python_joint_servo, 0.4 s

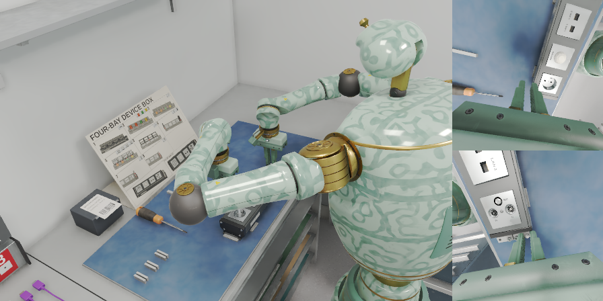R joints 95 -5 -100 68 -119 97 -71, 488 76 65, -3 -2 -100, 90 43 -3, 13. L joints 80 74 -73 123 121 -111 -160, 403 337 125, 0 -1 -100, -90 -43 0, 13. Torso joints 281. Base. Camera -416 778 904, 72 -41 -56, -54 -84 -8
right.servo_j([1.658, -0.093, -1.752, 1.192, -2.078, 1.686, -1.237])
right.gripper.move(0.013)
left.servo_j([1.393, 1.291, -1.266, 2.151, 2.113, -1.944, -2.787])
left.gripper.move(0.013)
torso.move(0.281)
base.move(0.000, 0.000, 0.000)

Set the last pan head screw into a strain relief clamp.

right.servo_j([1.698, -0.013, -1.717, 1.286, -2.088, 1.737, -1.251])
left.servo_j([1.396, 1.290, -1.265, 2.153, 2.116, -1.947, -2.784])
